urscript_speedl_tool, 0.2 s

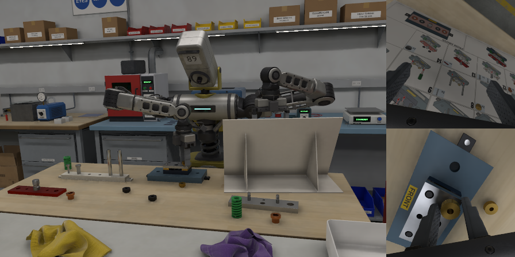R -47 390 1312, 0 100 0, 46 0 -89, 32. L 291 260 1273, 0 100 0, 100 0 10, 110. Base. Camera 467, -1 19 98, 100 4 0

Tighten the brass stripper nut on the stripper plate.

speedl(in_tool([0.000, 0.000, 0.000, 0.00, 0.01, -2.20]), a=5) # right
rq_move(181) # right
speedl(in_tool([0.000, 0.000, 0.000, 0.00, 0.00, 0.00]), a=5) # left
rq_move(0) # left
set_base([0.000, 0.000, 0.00])
